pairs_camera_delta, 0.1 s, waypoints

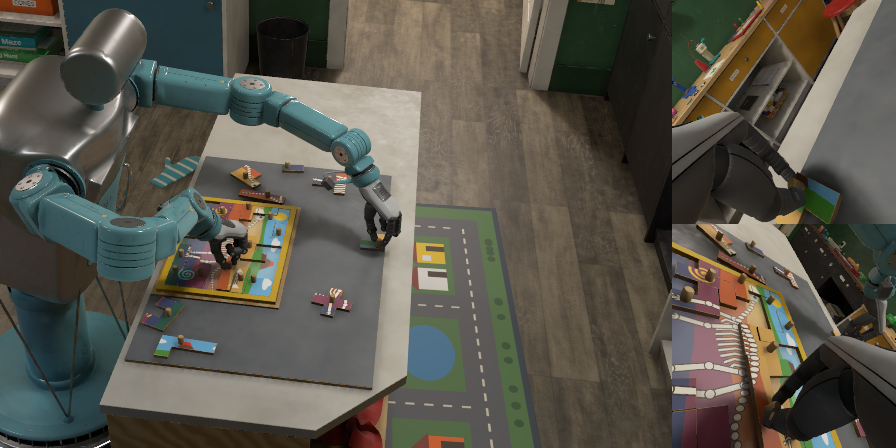R -228 81 1885, -4 79 61, 77 -37 53, 0, tips 15 36 125, 16 59 126, 7 43 69. L 100 34 1994, -6 79 61, -82 -38 42, 3, tips 15 -33 124, 16 -58 126, 7 -44 74. Base. Camera 1271, 6 -79 -61

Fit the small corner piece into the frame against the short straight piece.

R: position x=+0 y=+3 z=+2 rotation rx=+0.0 ry=+0.0 rz=+0.1 grip=+1 thumb thumb_x=+0 thumb_y=+6 thumb_z=-2 index index_x=+1 index_y=-6 index_z=-2 middle middle_x=+0 middle_y=+0 middle_z=+0 | L: position x=+0 y=+0 z=+0 grip=-3 thumb thumb_x=+0 thumb_y=-2 thumb_z=+0 index index_x=+0 index_y=+3 index_z=+0 middle middle_x=+0 middle_y=+0 middle_z=+0 | base forward=+0 left=+0 turn_left=+0.0
